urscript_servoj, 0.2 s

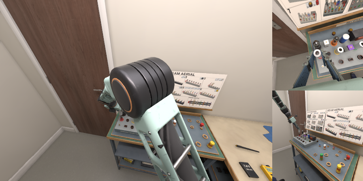R joints -55 30 -7 101 -39 34 80, 502 374 185, 53 -1 -85, -1 -100 0, 26. Torso joints 377. Base. Camera 7 151 713, 82 15 -55, 18 -98 0
servoj([-0.9570, 0.5259, -0.1236, 1.7667, -0.6877, 0.5854, 1.3963])
rq_move(206)
set_torso([0.377])
set_base([0.000, 0.000, 0.0000])

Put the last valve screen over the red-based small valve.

servoj([-0.9568, 0.5285, -0.1251, 1.7702, -0.6891, 0.5796, 1.3989])
rq_move(226)
